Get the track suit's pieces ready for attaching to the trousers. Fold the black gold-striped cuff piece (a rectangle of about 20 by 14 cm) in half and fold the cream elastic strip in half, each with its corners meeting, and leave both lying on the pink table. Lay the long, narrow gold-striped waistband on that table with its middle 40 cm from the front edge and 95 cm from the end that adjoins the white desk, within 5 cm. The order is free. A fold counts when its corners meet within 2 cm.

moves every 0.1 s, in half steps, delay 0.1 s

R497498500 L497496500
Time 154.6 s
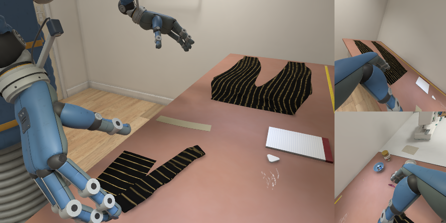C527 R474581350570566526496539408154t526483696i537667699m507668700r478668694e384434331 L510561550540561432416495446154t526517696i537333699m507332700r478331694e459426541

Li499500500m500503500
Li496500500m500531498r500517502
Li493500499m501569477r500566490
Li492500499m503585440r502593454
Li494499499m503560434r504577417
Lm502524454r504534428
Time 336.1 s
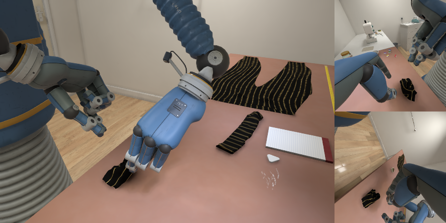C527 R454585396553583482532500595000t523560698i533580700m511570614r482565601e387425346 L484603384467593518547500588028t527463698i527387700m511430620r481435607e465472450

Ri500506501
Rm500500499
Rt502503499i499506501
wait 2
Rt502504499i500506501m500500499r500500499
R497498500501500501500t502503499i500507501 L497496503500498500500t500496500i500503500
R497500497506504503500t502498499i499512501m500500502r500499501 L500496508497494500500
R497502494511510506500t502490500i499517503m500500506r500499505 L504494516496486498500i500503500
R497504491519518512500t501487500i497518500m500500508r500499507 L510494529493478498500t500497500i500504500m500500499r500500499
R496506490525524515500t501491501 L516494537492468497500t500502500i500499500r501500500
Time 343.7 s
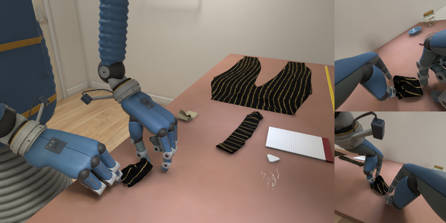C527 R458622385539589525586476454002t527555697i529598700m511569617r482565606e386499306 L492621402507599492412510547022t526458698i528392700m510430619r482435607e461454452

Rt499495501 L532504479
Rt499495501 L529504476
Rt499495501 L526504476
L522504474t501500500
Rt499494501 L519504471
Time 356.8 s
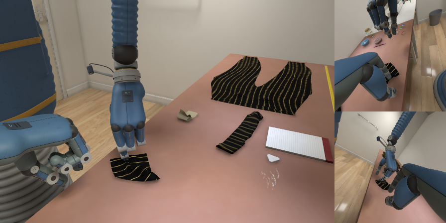C527 R440599366521595523565469570007t526552698i529598700m510570620r482565606e330491276 L465621422498599512483488598024t526459698i527389701m510430619r482435607e464445465

L527506546504518502500i495503499
L528506548503518500500i496503499
L526506549504516499500i496503499
L525506548503516500500i496503499
L525506545503516500500i496503499
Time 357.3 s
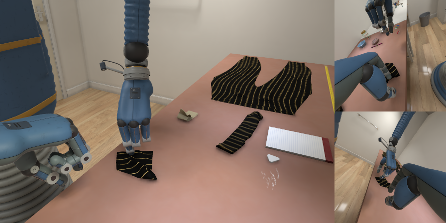C527 R440599366521595523565469570007t526552698i529598700m510570620r482565606e329491276 L469621429499599512494488599023t526459698i527390700m510430619r482435607e472446480

L527506543503518500500i496503499
L527506543503518500500i496503499
L524506541503516500500e539552630
L520506533503512500500e536562633
L517506528503510500500
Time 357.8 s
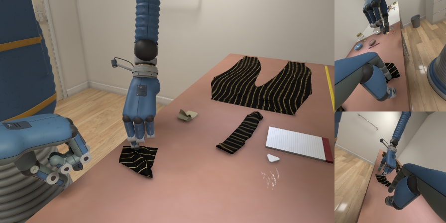C527 R440599366521595523565469570007t526552698i529598700m510570620r482565606e329491276 L475621436500599513506487599022t526459698i528392700m510430619r482435607e479451501

L520506528503508497500
L527506532503510497500i496502499e523620681
L532506541500514497500e511618662
L532506541500518500500e503616650
L532504544500520500500e496598619
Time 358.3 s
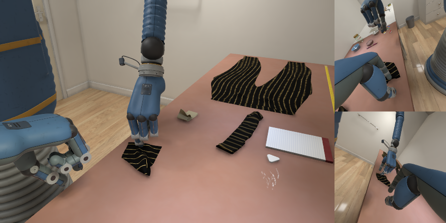C527 R440599366521595523565469570007t526552698i529598700m510570620r482565606e329491276 L479621440502599514514486598021t526459698i528393699m510430619r482435607e483465529

L534504542500520500500
L532504541500518500500
L534504539500518500500i495500500
L534504537500518500500
L534504537501520499500
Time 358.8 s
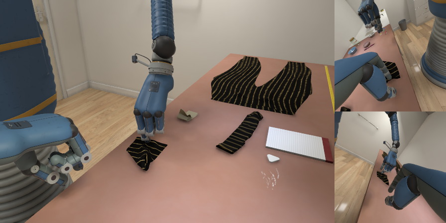C527 R440599366521595522565469570007t526552698i529598700m510570620r482565606e329491276 L485621446503599512527487596022t526459698i528393699m510430619r482435607e482480548

R499498501 L535506535501520499500
L535506535503520497500
L535506535504518499500
L535506535504518499500
L534506534504518499500
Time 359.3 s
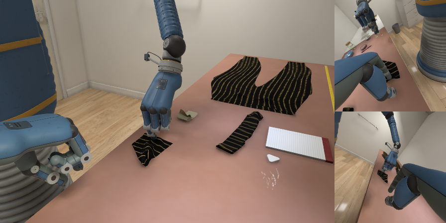C527 R440599366521595522565469570007t526552698i529598700m510570620r482565606e329491276 L492621452505599511539488591022t526459698i527391700m510430619r482435607e480487555

L533506532503518497500
L527506529503516497500i496502499
L519506523
hold
hold
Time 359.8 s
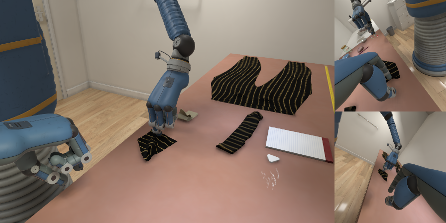C527 R440599366521595522565469570007t526552698i529598700m510570620r482565606e329491276 L497621457506599510549488587022t526459698i527392700m510430619r482435607e480490557

hold
Li496503500
hold
L500500506t500506500i495496499
L500488506t500508500i494493499
L500474503501498499500i494492499
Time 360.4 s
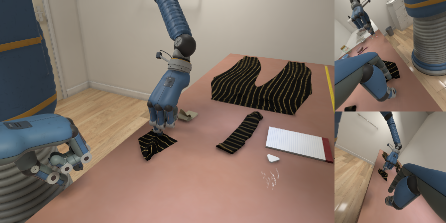C527 R440599366521595522565469570007t526552698i529598700m510570620r482565606e329491276 L498621457506599511549488586026t526462698i527390700m510430619r482435607e480490556

L499466499501490499500i494492499
L497466494499482499500i498497499e495490510
L496474493497470500500i500501500
L496482493496460501500
L499486493494454503500
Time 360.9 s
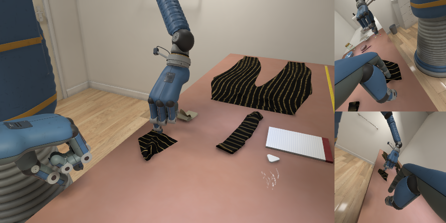C527 R441599366521595522565469570007t526552698i529598700m510570620r482565606e329491276 L498617457506599511543487589035t526466698i526383700m510430619r482435607e478487559

L497488491493452501500
L497490491494452500500m500500501
L496490490494452500500
L496492490494452500500
L496492490494454500500e504442472
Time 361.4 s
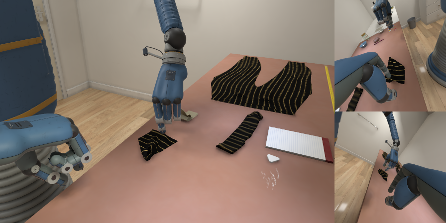C527 R441599366521595522565469570007t526552698i529598700m510570620r482565606e329491276 L498616455502600509510491599034t526467698i527383700m511430620r482435607e476481562

L495494491494462500500e507440461
L495494494496468501500e509442451
L496496496497474500500e510450449
L496496496497478500500
L488498492499478501500
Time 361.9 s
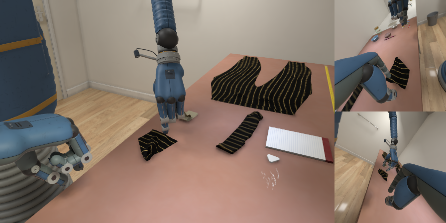C527 R441599366521595522565469570007t526552698i529598700m510570620r482565606e329491276 L498615454499600506487494599034t526467698i527383700m511430620r482435607e477469556

L486498491499476501500
L489500494500470500500
L496500493497464497500
L499502493496458496500
L500502492493454495500
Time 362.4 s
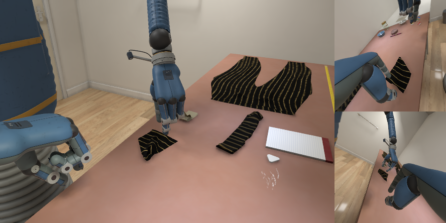C527 R440599366521595522565469570007t526552698i529598700m510570620r482565606e329491276 L496616453498600506471494596034t526467698i527383700m511430620r482435607e475477563

L499504490493452495500
L499506490493450495500
L496508490493450495500
L495508488493452495500
L496508490493454495500
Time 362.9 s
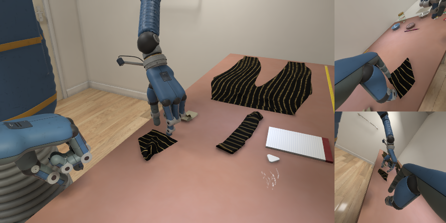C527 R441599366521595522565469570007t526552698i529598700m510570620r482565606e329491276 L497617451499600502440497580034t526467698i527383700m511430620r482435607e472493571

L496506490496462496500
L495506491497470497500
L495502494499482499500
hold
hold
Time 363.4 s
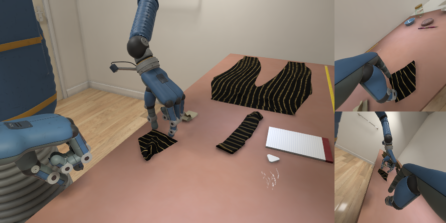C527 R441599366521595522565469570007t526552698i529598700m510570620r482565606e329491276 L497619449500600500424501565034t526467698i527383700m511430620r482435607e473500570

hold
L497498500500500500500
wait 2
L494506497
L492514494
L492520494
L493522495
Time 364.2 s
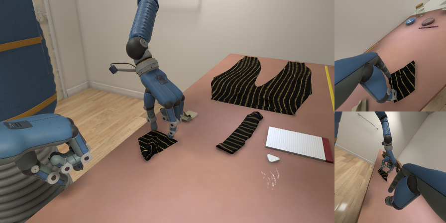C527 R440599366521595522565469570007t526552698i529598700m510570620r482565606e329491276 L496620448500600499423500564034t526467698i527383700m511430620r482435607e473501569

L496520498
L497518500
L499512501
hold
Lt501499500
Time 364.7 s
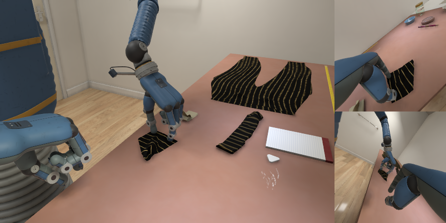C527 R440599366521595522565469570007t526552698i529598700m510570620r482565606e329491276 L496623448500600499423501564034t526467698i527384700m511430620r482435607e474503567

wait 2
Lt501494500i501505500
Lt500494500
hold
L494512503t500494500i500506500
Lt500494500
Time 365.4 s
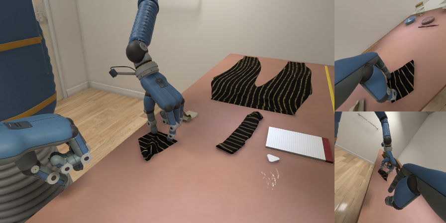C527 R440599366521595522565469570007t526552698i529598700m510570620r482565606e329491276 L496622448500600499423501564032t526466698i527386700m511430620r482435607e474502567

Lt501494500i501506500
Lt501493500i501508500
Li501508499
Lt501493499i501509499
Lt501493499i501508499
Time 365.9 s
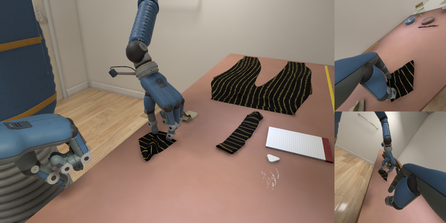C527 R440599366521595522565469570007t526552698i529598700m510570620r482565606e329491276 L496622447500600499423500564024t526461699i528392700m511430620r482435607e474503567

hold
Lt500495500i500505500
Li500506500
Lt501495500i501506500
Lt500494499i501508499
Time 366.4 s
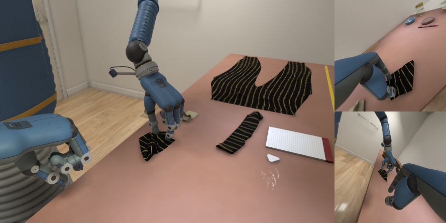C527 R440599366521595522565469570007t526552698i529598700m510570620r482565606e329491276 L496622447500600499423501564019t526457698i528395701m511430620r482435607e474503567

Lt500493499i501509499
hold
Li501507500
Lt500497500i501507499
Lt500497500i501508499
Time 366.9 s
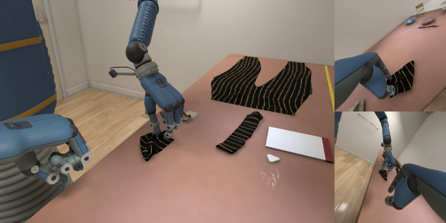C527 R440599366521595522565469570007t526552698i529598700m510570620r482565606e329491276 L496622447501600498423502564008t526450698i529403701m511430620r482435607e474503567

Lt500497500i501509499
Lt500496500
Lt500496500i501508499
Lt500496500i501509499
Lt500496500i501509499
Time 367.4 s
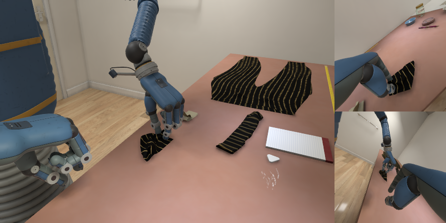C527 R440599366521595522565469570007t526552698i529598700m510570620r482565606e329491276 L497622447502600498423503564000t526445698i529408701m511430620r482435607e474503567

Lt500496500i501510498
Lt500496500i502510498
Lt500496500
Lt500497500i500503499
Lt500496499i501508498m500500498r500500499
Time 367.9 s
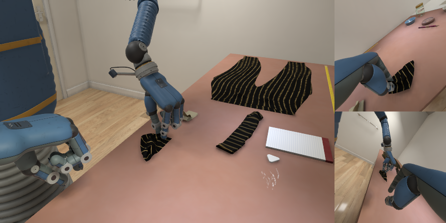C527 R440599366521595522565469570007t526552698i529598700m510570620r482565606e329491276 L496622447501600499423502564000t527440698i531414701m511430620r482435607e474503567

Lt501490497i502515495m500501495r500500495
Lt502485495i504520493m500501495
Lm500500495r500500495
Li503520493m500500495r500500495
Lm500500495
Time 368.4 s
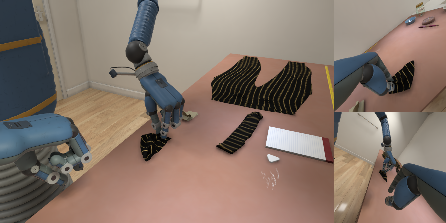C527 R440599366521595522565469570007t526552698i529598700m510570620r482565606e329491276 L496622447501600499423502564000t527439698i531415701m511430613r482435601e474503567

Lm500500495r500499496
Lm501500495r500499496
Lm501500495r500499496
Lm500500495r500499496
Lm500499496r500499496
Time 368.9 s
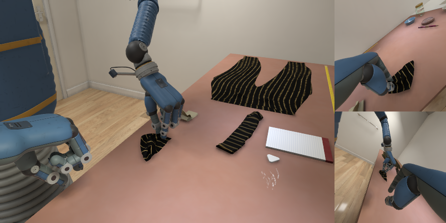C527 R440599366521595522565469570007t526552698i529598700m510570620r482565606e329491276 L496622447501600499423501564000t527439698i530415701m511430606r482434594e474503567

Lm500498497r500498497
L494506505
L495492507500502500500r500498499
L497474508500504500500
L500454508499506499500
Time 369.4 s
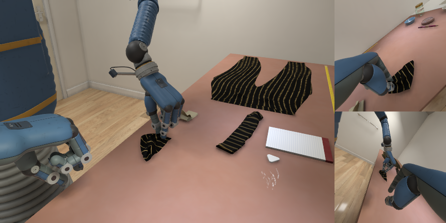C527 R441599366521595522565469570007t526552698i529598700m510570620r482565606e329491276 L496622447501600499424501565000t527440698i530415701m511428601r482431590e474503567

L504434507497508497500
L508426506497510497500
L511426509497510497500
L518426511497512497500
L522428512497514497500
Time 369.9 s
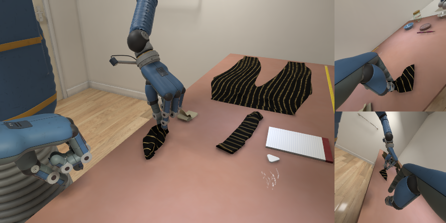C527 R440599366521595522565469570007t526552698i529598700m510570620r482565606e329491276 L497611449502600497427504569000t527440698i530415701m511428601r482431590e471497573

L525428515497514497500
L529432517497516497500
L536442521497516497500
L544454524499518499500
L550472527499518499500
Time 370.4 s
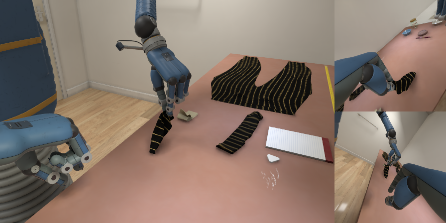C527 R441599366521595522565469570007t526552698i529598700m510570620r482565606e329491276 L503599452504600495435507576000t526440698i530415701m511428601r482431590e466491580

L554486529500516500500
L554496529500514500500
L554500529500514500500e500488500
L550500527499514499500e503490494
L543500523499510499500
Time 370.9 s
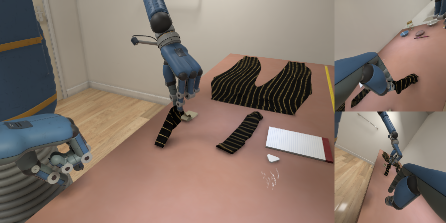C527 R441599366521595522565469570007t526552698i529598700m510570620r482565606e329491276 L513598457503600494444507582000t526440698i530415701m511428601r482431590e464487583

hold
hold
L503496503501500499500
L500496500
hold
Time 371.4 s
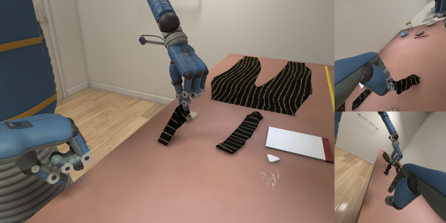C527 R441599366521595522565469570007t526552698i529598700m510570620r482565606e329491276 L518598459503600494447507584000t526440698i530415701m511428601r482431590e463486584

hold
hold
hold
L496496498
hold
hold
L496496498
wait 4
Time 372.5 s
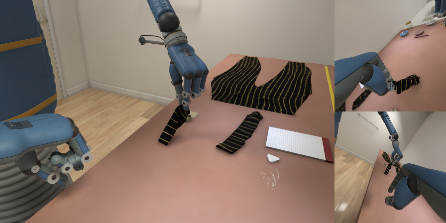C527 R441599366521595522565469570007t526552698i529598700m510570620r482565606e329491276 L518598459503600494447507584000t526440698i530415701m511428601r482431590e463486584

hold
hold
hold
hold
hold
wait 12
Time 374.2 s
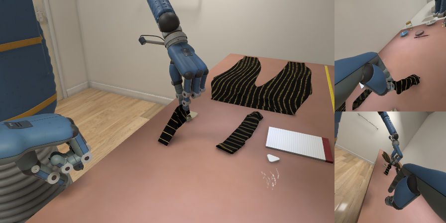C527 R441599366521595522565469570007t526552698i529598700m510570620r482565606e329491276 L518598459503600494447507584000t526440698i530415701m511428601r482431590e463486584

hold
hold
hold
hold
hold
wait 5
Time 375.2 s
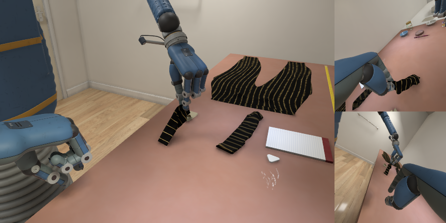C527 R441599366521595522565469570007t526552698i529598700m510570620r482565606e329491276 L518598459503600494447507584000t526440698i530415701m511428601r482431590e463486584

hold
hold
hold
hold
hold
hold
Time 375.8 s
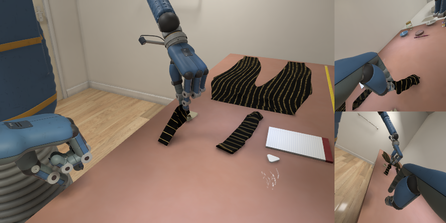C527 R441599366521595522565469570007t526552698i529598700m510570620r482565606e329491276 L518598459503600494447507584000t526440698i530415701m511428601r482431590e463486584

hold
hold
hold
hold
hold
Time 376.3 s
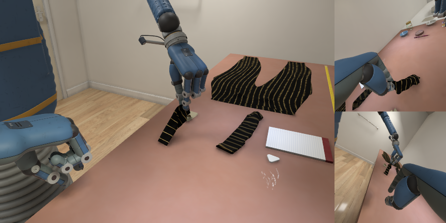C527 R441599366521595522565469570007t526552698i529598700m510570620r482565606e329491276 L518598459503600494447507584000t526440698i530415701m511428601r482431590e463486584

hold
hold
hold
hold
hold
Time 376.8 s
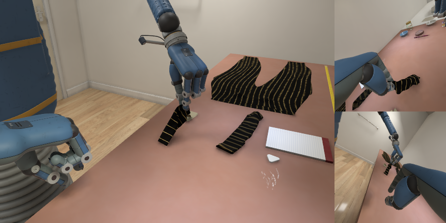C527 R441599366521595522565469570007t526552698i529598700m510570620r482565606e329491276 L518598459503600494447507584000t526440698i530415701m511428601r482431590e463486584

hold
hold
hold
hold
hold
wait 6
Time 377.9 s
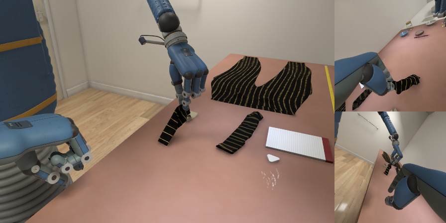C527 R441599366521595522565469570007t526552698i529598700m510570620r482565606e329491276 L518598459503600494447507584000t526440698i530415701m511428601r482431590e463486584

hold
hold
R496496498 L496494498
R488496490501500499500 L490482493501498499500
R477494481 L482468484501492499500
R466492469503500497500 L470448471502486496500
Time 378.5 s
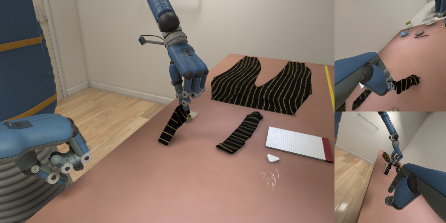C527 R441599366521595522565469570007t526552698i529598700m510570620r482565606e329491276 L518598459503600494447507584000t526440698i530415701m511428601r482431590e463486584

R458490460504500496500 L459432459503482494500
R452492454506500495500 L452422451505478493500
R451492453 L451422447506478495500
R451492453506500497500 L448428444506476495500
R452492454506500497500 L447436446507476493500
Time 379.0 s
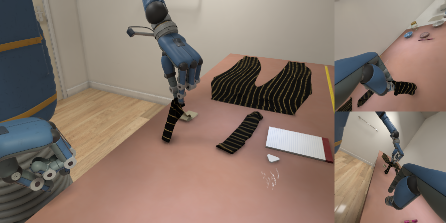C527 R434597360524594524564466569007t526552698i529598700m510570620r482565606e314497274 L511587453507600496437508578000t527440698i530415701m511428601r482431590e464484582

R458492457506500497500 L443446444507476493500
R463494463 L441454445509476495500
R474494475 L440460441509476495500
R485496487501500499500 L440464444509478495500
L447470448509480495500e551472390
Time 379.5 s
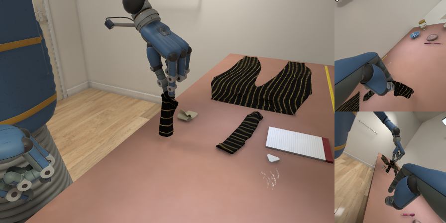C527 R426596352526593527563463568007t526552698i529598700m510570620r482565606e301501275 L502577443511599501426508567000t527440698i530415701m511428601r482431590e471479571

L453474459509484495500
L469482472
L481490485504494499500
R498496504 L490496495
hold
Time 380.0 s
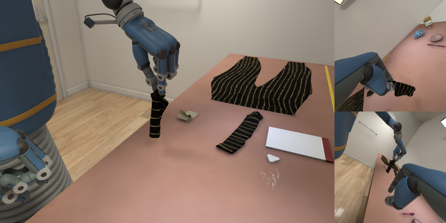C527 R425596351526592528563462568007t526552698i529598700m510570620r482565606e299501275 L494572435514599507419508559000t527440698i530415701m511428601r482431590e478474555

hold
hold
hold
hold
R499498501
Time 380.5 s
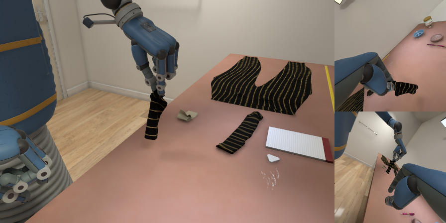C527 R425596351526593528563462568007t526552698i529598700m510570620r482565606e299501275 L494572435514599507419507558000t527440698i530415701m511428601r482431590e479474554

L500498506
R499498499
hold
hold
R499498501
